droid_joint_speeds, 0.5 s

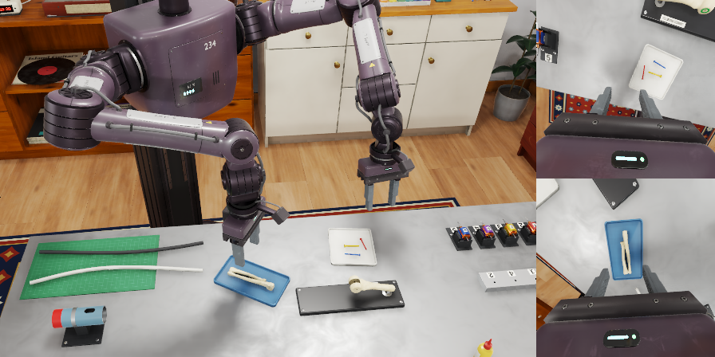R joints 110 36 -115 100 -73 13 131, 497 -167 106, 2 1 -100, 37 -93 0, 60. L joints 112 29 -125 83 -58 18 118, 602 171 105, 16 -9 -98, -46 -89 0, 50. Torso joints 676. Camera 1060 -629 927, -56 52 -65, 68 73 0

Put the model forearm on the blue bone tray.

[0.01, 0.00, 0.01, 0.00, -0.02, 0.01, 0.00, 0.46, 0.00, 0.00, 0.00, 0.00, 0.00, 0.00, 0.00, 0.55, 0.000]
